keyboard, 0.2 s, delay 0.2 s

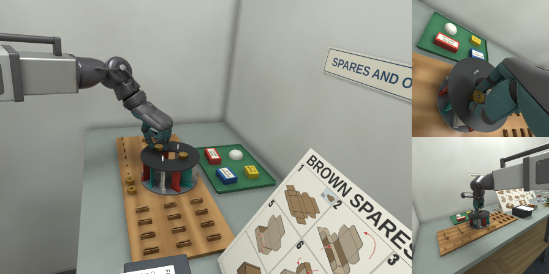R -102 377 699, 0 100 1, 100 1 -9, 3, tips 15 30 122, 16 66 123, 7 32 74, -8 28 67, -17 31 58. Base. Camera 1335, 4 43 90, 100 -9 0

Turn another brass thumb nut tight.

> e24 x3 ring 0 0 -1
